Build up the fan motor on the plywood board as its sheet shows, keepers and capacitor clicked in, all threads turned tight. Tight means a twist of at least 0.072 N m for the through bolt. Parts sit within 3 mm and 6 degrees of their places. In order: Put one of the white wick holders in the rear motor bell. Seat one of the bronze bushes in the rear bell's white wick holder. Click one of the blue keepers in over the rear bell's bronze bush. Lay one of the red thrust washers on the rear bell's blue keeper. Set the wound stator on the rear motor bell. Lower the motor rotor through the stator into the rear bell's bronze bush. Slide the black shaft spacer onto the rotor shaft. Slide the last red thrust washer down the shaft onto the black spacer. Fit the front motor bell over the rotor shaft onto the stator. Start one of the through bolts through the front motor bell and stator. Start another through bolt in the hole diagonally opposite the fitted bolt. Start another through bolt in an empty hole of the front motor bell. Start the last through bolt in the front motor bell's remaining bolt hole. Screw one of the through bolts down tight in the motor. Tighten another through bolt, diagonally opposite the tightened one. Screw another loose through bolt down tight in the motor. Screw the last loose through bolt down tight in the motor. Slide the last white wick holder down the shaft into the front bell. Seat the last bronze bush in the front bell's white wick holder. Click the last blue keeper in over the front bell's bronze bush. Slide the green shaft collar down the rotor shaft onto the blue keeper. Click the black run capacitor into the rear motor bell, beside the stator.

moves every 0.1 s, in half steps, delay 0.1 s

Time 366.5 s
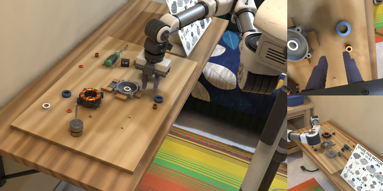C537 R526701528499600501593501463030e598631583

R525536479
R512540489499498498500
R504526495
R502510499
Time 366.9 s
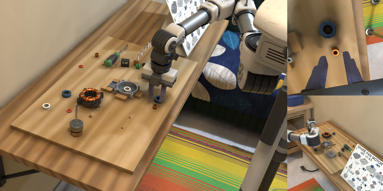C537 R531708525500600500593500464030e598633583

hold
hold
R500512500
R500524500
R500528500
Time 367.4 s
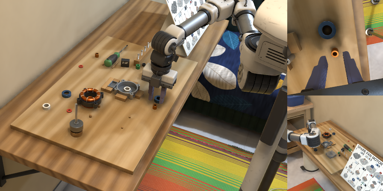C537 R531709525500600500593500464030e598634583

R498524501
R500514500
hold
hold
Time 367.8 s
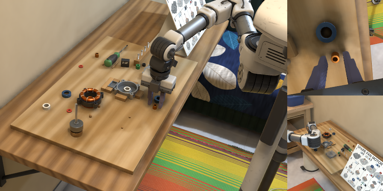C537 R531714525500600500593500464030e597636584

R500500500500500500470
hold
hold
hold
hold
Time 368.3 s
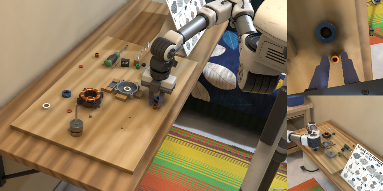C537 R531714525500600500593500464016e597636584

hold
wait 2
R497480502
R490460506
R473450520
